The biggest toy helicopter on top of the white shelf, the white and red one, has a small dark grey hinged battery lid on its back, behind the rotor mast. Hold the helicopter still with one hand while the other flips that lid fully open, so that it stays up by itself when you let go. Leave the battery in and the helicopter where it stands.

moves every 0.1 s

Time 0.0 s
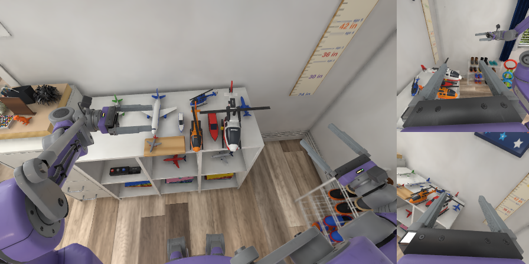C556 R585616328461507592585466539080e533555242 L463619344599507513514490401080e444562259

L500500500500500500460
R496504505500503500500 L504503506500500501460
R490509512500507500500 L511508515500500503460
R481516521501511500500 L519514525500499506460
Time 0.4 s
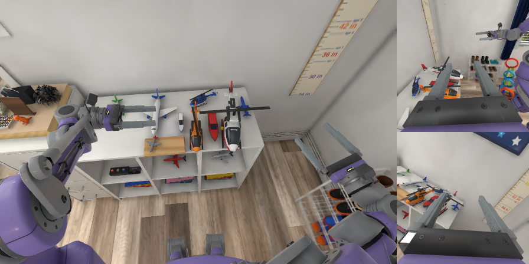C556 R582619332467507594588466533080e531556241 L466621348599510513514490402047e444563261

R473522528502514500500 L526519533500499508460
R469525532503514501500 L530522538500499510460
R469526532503513502500 L531523540500499510500
R470527532502512503500 L531524540500499510500
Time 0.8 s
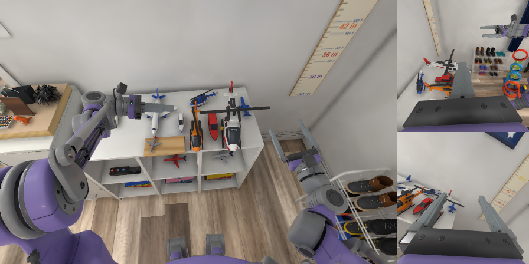C556 R569629345486502599593467514080e536555238 L479630364596523514516492402000e445567269

R469529532501511505500 L530524540500498510500
R468531532497511506500 L529525539500498509500
R469532531493511507500 L529525539500499509500
R474529525490509506500 L525522533500499508500
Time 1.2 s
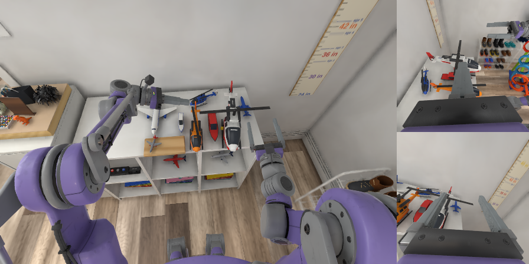C556 R556643358502507600597476500080e545557255 L491641381592536514518494402000e448573279

R482522517491506504500 L519517525500499507500
R487515511492504503500 L515513519500498506500
R486515510491504503500 L515512519500499505500
R485517513489504503500 L518517524500499505500
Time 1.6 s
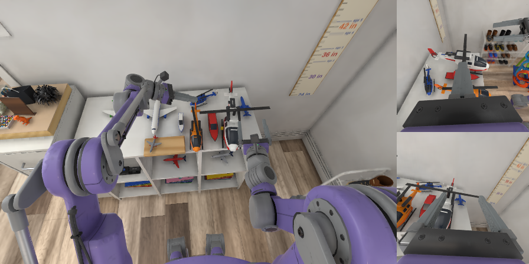C556 R550650364509520598598480495080e543557257 L498647390589544515519495402000e451578285

R483521515485504503500 L523523532500499507500
R482523515482504503500 L527527536500499509500
R483522513482504504500 L529527537501499509500
R485519511483503504500 L527526535501498509500
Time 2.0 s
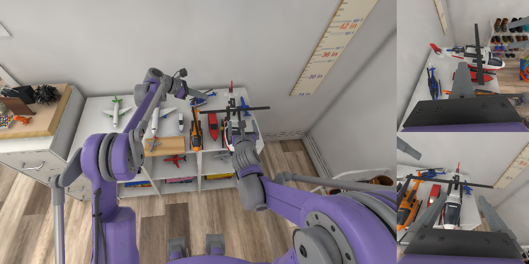C556 R543659370513544589598484494080e542557255 L510658405583554516521498402000e456590295

R487517510484501503500 L524524532500498508500
R489514508486500502500 L519520526500499506500
R492510506490500502500 L514515520500499505500
R495505503494500502500 L509509512
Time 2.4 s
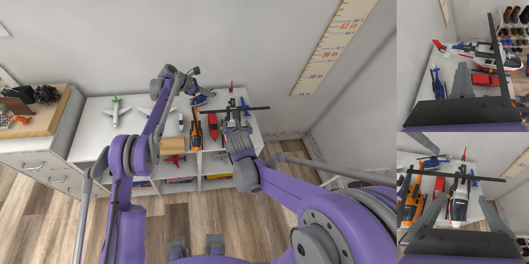C556 R539665373512560579599486496080e542557256 L518666415577561517522499402000e461604303

L504503504501500501500
hold
L500500500
hold
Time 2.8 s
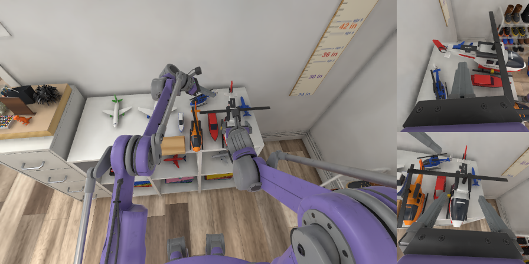C556 R539665373511561578599486496080e542557256 L518667416577561517522500402000e462606304

R501504504 L501503500500499500500
R502509511 L504506499
R503514518 L507510500500499500500
R504517521 L509513501500498500500
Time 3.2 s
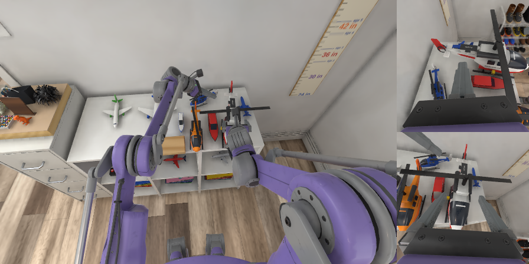C556 R540669378511561579599486496080e541559262 L520670416577561519523500403000e462606304

R504517522 L509513501
R503517522 L510512500500498500500
R503516521 L510511501
R503514518 L509510502500499501500
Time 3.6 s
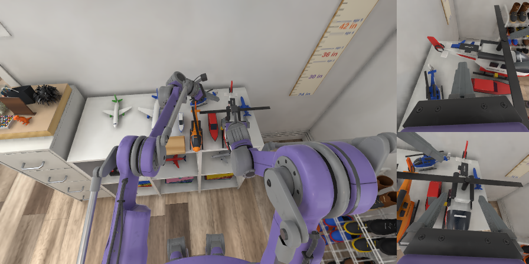C556 R541676388511561579599486496080e540565275 L524675417576561520526500403000e464607304

R502511514500501500500 L508507502
R501507509 L506505501500499500500
R500504505 L503503501
hold
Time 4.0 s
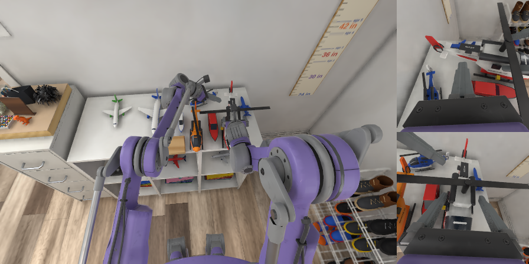C556 R541679391512561579599486495080e540568280 L526677417576562521527500404000e466609305

hold
R500500500500500500478 L501501500
L505504499
L510508499
L513511499
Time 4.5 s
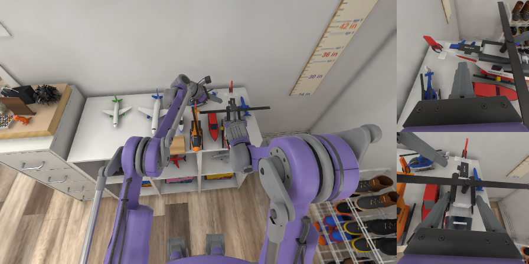C556 R541679391512561579599486495065e540568280 L529678417576562521527500404000e467610305

L515511499
L515509499
L514506500
R500500500500500500490 L510503500
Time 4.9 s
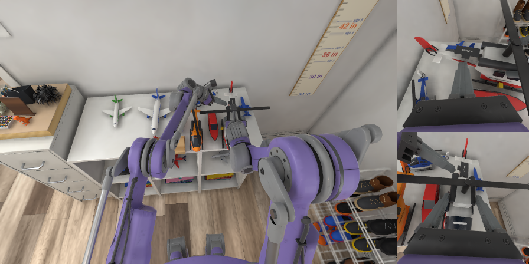C556 R541679391512561579599486495065e540568280 L535682417576562521527500404000e469613306

L507501499
L504498499
L502496500
L501493500
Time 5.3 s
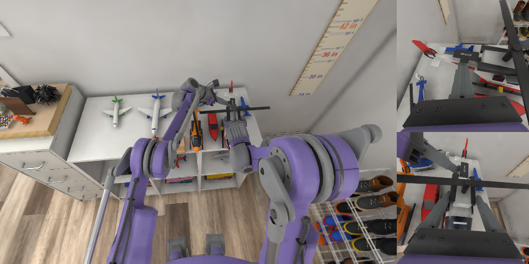C556 R541679391512561578599486495064e540568280 L537682417576562521527500404000e470613306

L500490500
L501488500
L503488500
L506488500
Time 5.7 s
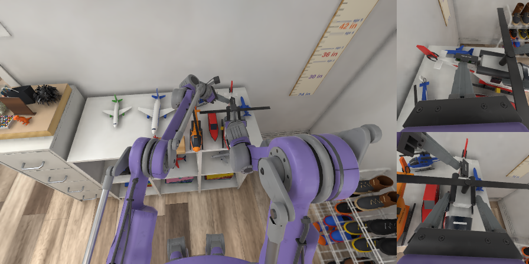C556 R541679391512561578599486495064e540568280 L537677417576562521527500404000e470611305

L508489500
L509490500
L510492499
L510495499
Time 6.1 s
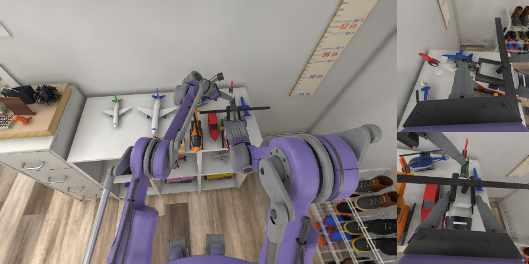C556 R541679391512561578599486495064e540568280 L541673416576562521527500404000e472610304

L509497499
L509499500
L508500500
L506500500
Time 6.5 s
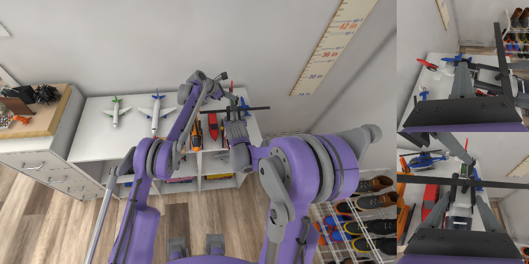C556 R541679391512561578599486495064e540568280 L545672416576562521527500404000e473611304

hold
R500500500 L497499500
L491498500
L483495501
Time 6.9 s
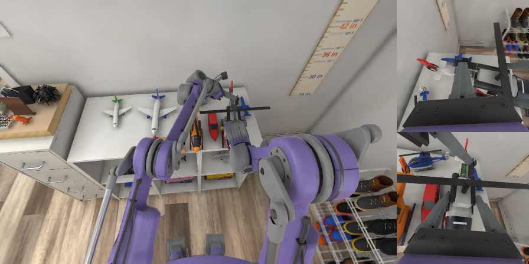C556 R541679391512561578599486495064e540568280 L544672416576562521527500404000e473610304

L478491501
L476487501
L478486501
L485490501
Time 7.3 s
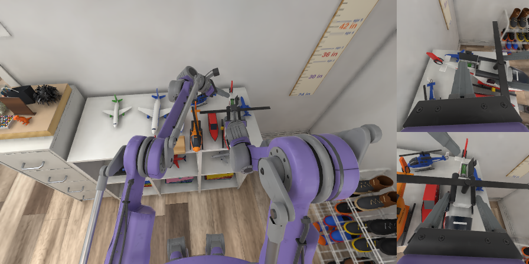C556 R542679391512561579599486495064e540568280 L534667417576562521527500404000e469606303

hold
hold
hold
R500500500500500500515 L495495499499500500540
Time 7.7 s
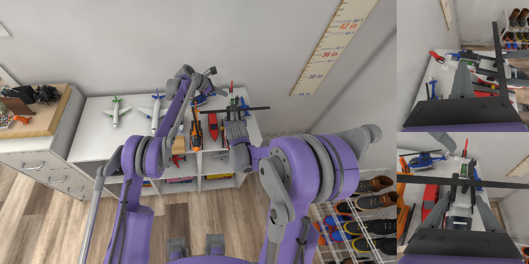C556 R542679391512561579599486495064e540568280 L533666417576562521527500404000e468605303

R500499499 L489489497499500500540
R499494493 L484485496500500500540
R497487485 L482483495500500500540
R496477475 L481482495500500500540
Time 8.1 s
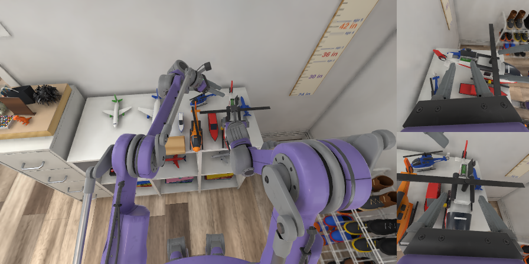C556 R541675387512561578599486495079e540565276 L526659415576562521527500404044e465600301

R495470469 L481482495500500500540
R495468469 L483483495500500500529
R496469474 L485485495
R497474480 L488488497
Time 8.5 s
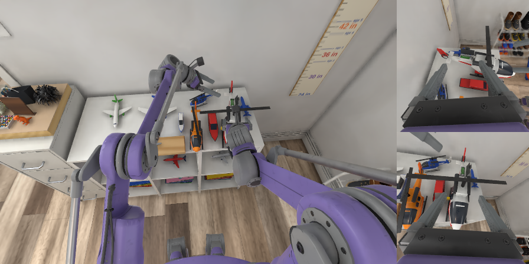C556 R539662375512561578599486495079e542557257 L519652413576562521527500404080e462595298

R498480486 L490491498
R499489493 L495495499
R500496498
hold
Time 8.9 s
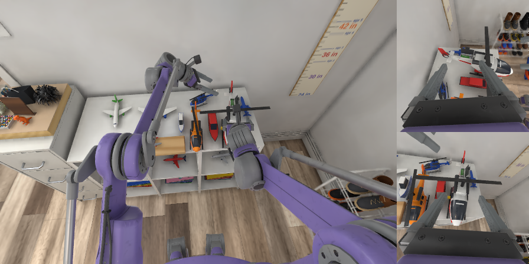C556 R539658372512561578599486495079e543555248 L517650412576562521527500404080e461593297

R500500500 L500500500
hold
hold
hold
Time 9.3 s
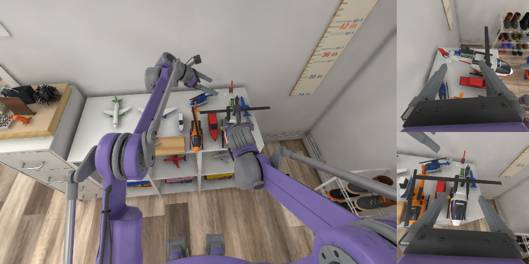C556 R539658372512561579599486495079e543555248 L517650412576562521527500404080e461593297

hold
hold
hold
hold
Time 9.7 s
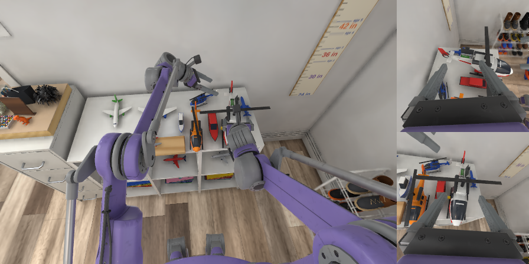C556 R539658372512561579599486495079e543555248 L517650412576562521527500404080e461593297

hold
hold
hold
hold
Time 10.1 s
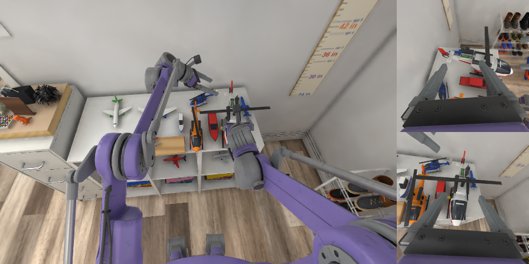C556 R539658372512561579599486495079e543555248 L517650412576562521527500404080e461593297

done
